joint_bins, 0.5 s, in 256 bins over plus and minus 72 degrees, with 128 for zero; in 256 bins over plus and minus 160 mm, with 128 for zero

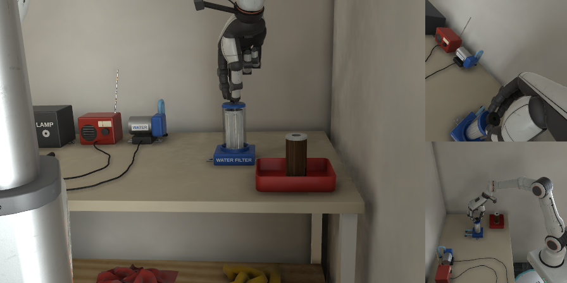R joints 68 22 95 27 59 -99, 400 -513 974, 0 1 -100, 99 -17 0, 24, tips 20 43 176, 34 87 178, 8 89 178, -15 61 79, -31 59 72. Torso joints 485. Camera -600 -132 1131, 92 -30 -25, -32 -95 -4

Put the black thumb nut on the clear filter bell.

128 127 129 128 127 130 52 127 116 131 129 135 130 128 134 130 128 128 128 128 128 128 128
